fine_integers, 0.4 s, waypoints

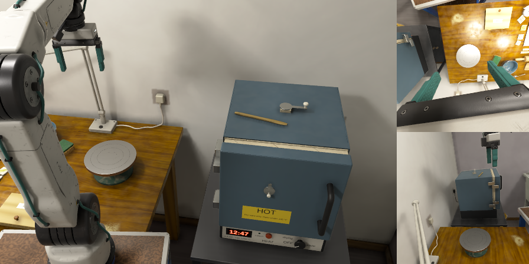R 596 -11 536, 0 0 -100, -3 100 0, 100. Camera -378 -392 1057, 79 4 -61, 4 -100 -2
59559,-1136,53643,429,-31400,-7,10042

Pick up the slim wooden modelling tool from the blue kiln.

59184,-12182,51976,3892,-31370,-233,8344
